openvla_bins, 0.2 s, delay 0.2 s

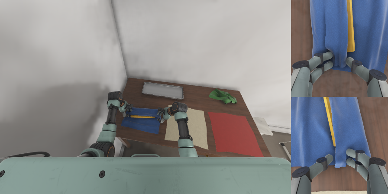R 109 159 783, -41 39 82, 20 -84 50, 28, tips 0 -23 145, 12 22 147, -12 22 147. L -140 130 805, 22 56 80, -16 83 -54, 28, tips 0 22 145, 12 -23 146, -12 -22 147. Base. Head 0 55. Camera 1558, 0 -57 -82

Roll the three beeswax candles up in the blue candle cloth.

127 128 128 129 128 129 38 128 127 129 128 128 129 128 128 129 128 128 128 129 128 128 32 128 126 128 128 130 128 128 130 128 128 128 128 128 128
